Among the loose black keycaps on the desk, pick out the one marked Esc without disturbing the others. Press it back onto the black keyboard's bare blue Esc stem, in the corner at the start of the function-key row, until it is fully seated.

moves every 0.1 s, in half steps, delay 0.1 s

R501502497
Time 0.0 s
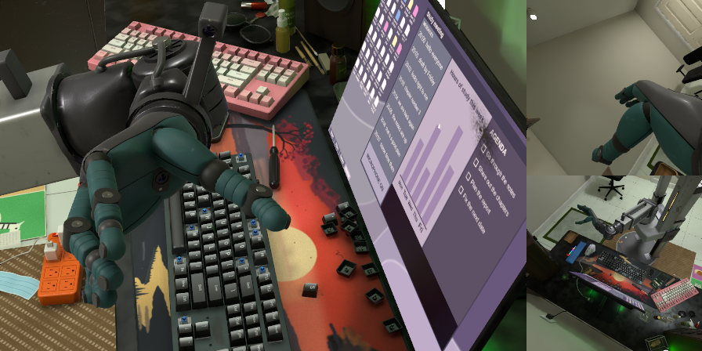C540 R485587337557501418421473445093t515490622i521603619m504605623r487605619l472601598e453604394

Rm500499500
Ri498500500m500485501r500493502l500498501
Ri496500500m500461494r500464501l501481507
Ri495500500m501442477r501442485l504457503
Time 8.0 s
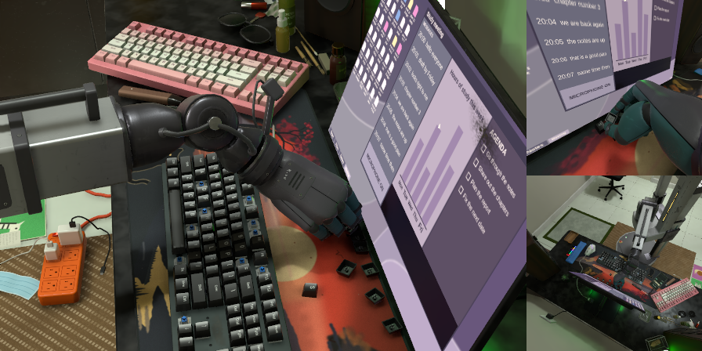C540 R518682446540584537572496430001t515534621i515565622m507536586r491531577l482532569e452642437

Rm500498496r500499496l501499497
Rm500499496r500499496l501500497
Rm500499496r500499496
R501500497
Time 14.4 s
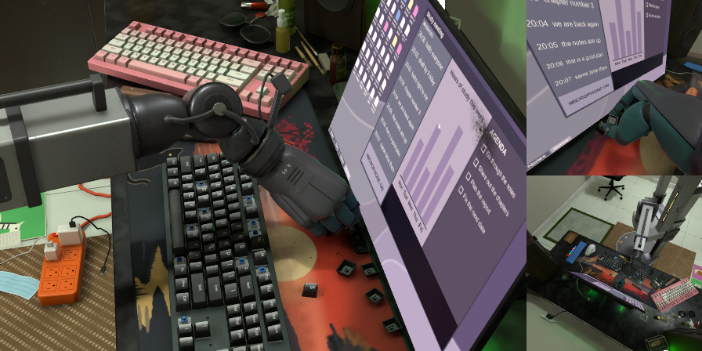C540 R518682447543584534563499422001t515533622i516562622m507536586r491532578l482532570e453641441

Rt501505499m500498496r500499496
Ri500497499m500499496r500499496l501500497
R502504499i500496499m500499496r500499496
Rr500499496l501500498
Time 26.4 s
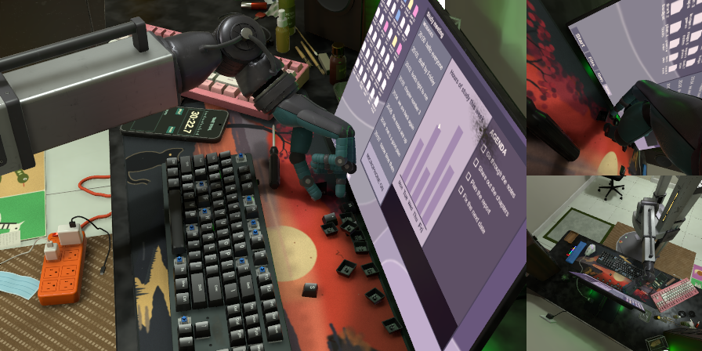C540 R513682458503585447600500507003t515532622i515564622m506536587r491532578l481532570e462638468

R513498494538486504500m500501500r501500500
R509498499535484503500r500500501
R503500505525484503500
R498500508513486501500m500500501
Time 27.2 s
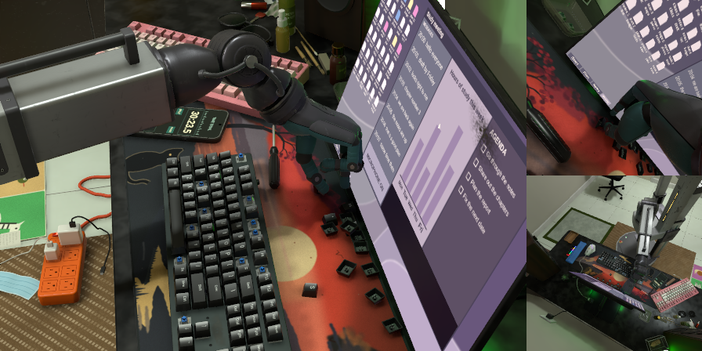C540 R515682461506597475597500524002t515532622i516563622m506536587r491531579l482532570e463633453

R493496507507500503500t500495500i499505500
R492494505509500503500t500495500
R486496504511500502500i500503500
R483498504514500503500i500501500
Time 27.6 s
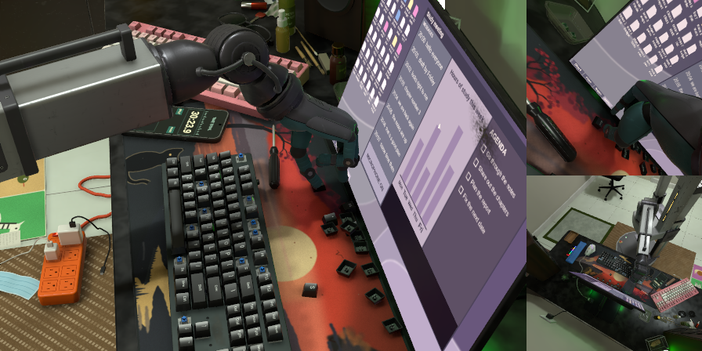C540 R513681463505598480597500524009t515528622i515568623m506536587r491531579l482532570e462632453

R483498504514500503500
R487500502511500502500
R488502500508500502500
R493502500
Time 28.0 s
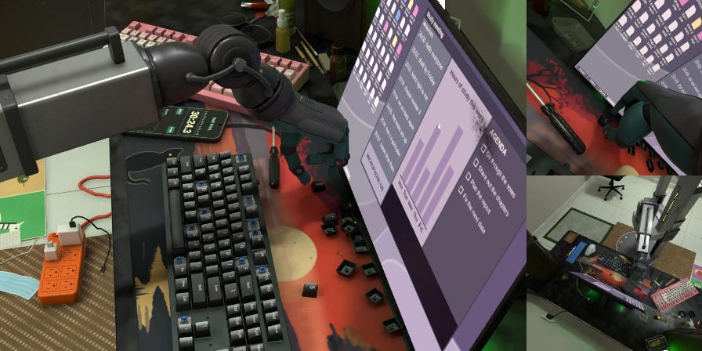C540 R510680464503599488597500524010t515527622i515568623m506536587r491531579l482532570e459631450

R497502499
hold
hold
R499504498501500502500
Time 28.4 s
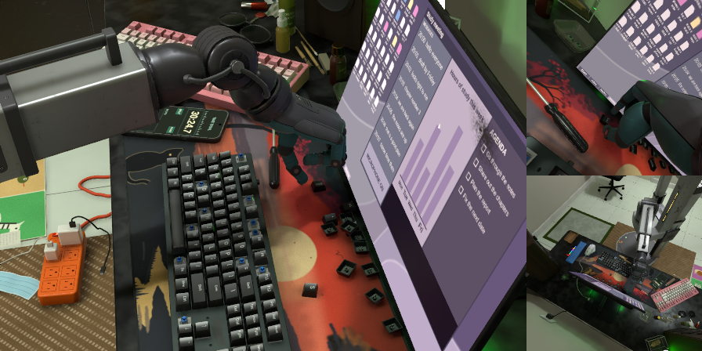C540 R509680465503599489597500524010t515527622i515568623m506536587r491531579l482532570e459631450

R500508500501500504500
R500512500502500506500
R500512500501500504500
R501510497499500503500
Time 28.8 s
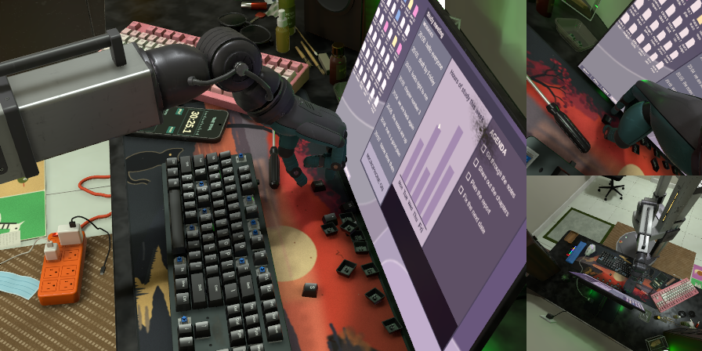C540 R509682465500599490597502524010t515527622i515568623m506536587r491531579l482532570e460631450

R502510499499500503500
R502510499
R499510498
R499508498
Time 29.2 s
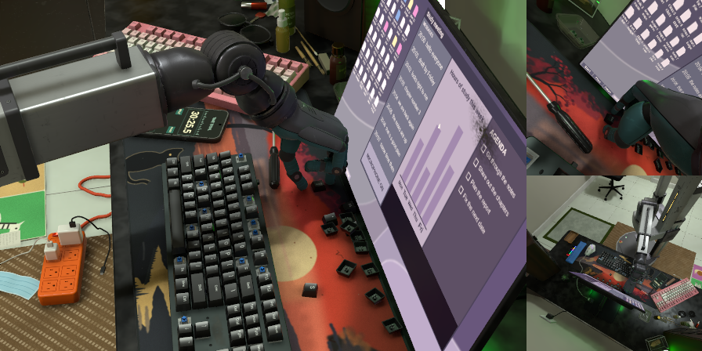C540 R509684465498599489597504524010t515527622i515568623m506536587r491531579l482532570e461633450

R499508498
R501502497
hold
hold
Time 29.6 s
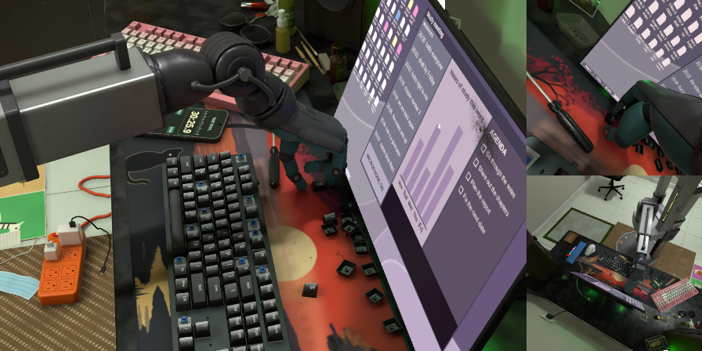C540 R509684465499599489597504524010t515527622i515568623m506536587r491531579l482532570e461633450

R499502498
hold
hold
Rt500501500
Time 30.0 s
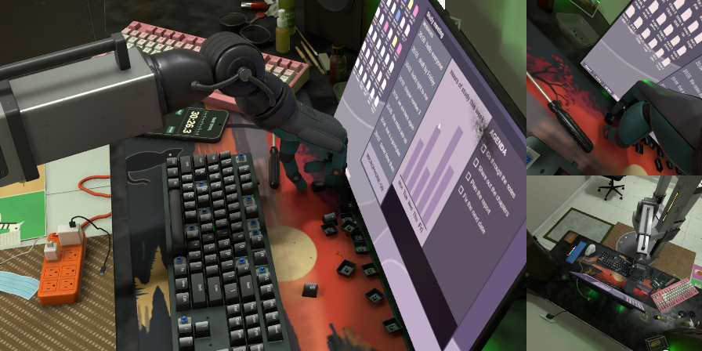C540 R509684465499599489597504524010t515527622i515568623m506536587r491531579l482532570e461633450

Rt500504500i500497500
Rt500505500i500496500
hold
Rt500504500i500496499
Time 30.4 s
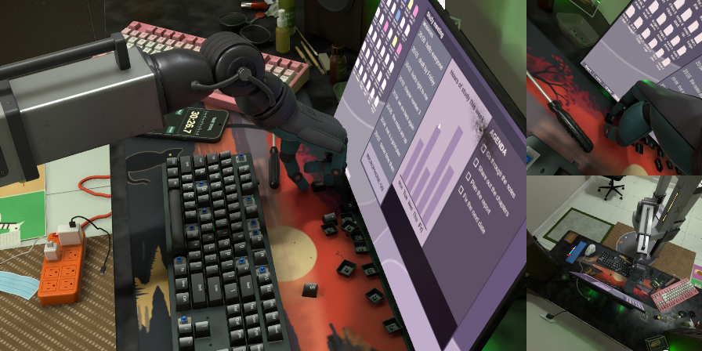C540 R509684465499599489597504524006t515530622i515566623m506536587r491531579l482532570e461633450

Rt501504500i501495499
Rt500504500i500497500
Rt501505500i500502501
Rt500505500
